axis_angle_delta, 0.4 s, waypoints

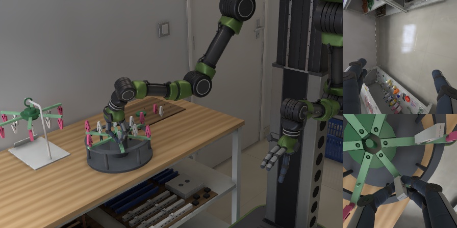R 644 -406 131, -4 8 -100, -50 86 9, 0, tips 0 -9 145, 12 10 146, -12 6 145. L 431 221 124, 71 0 -71, -71 0 -71, 126, tips 0 75 145, 12 -74 147, -12 -74 147. Base. Camera 1574 922 955, -62 -67 -41, -71 70 -5

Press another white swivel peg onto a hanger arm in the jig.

right position: -0.1 0.0 0.5; rotation: 0.73 0.68 -0.06 0.2; thumb: 0.0 0.2 0.0; index: 0.0 -0.3 -0.1; middle: 0.0 0.1 0.0
left position: 0.0 0.0 0.0
base: 0.0 0.0 0.0
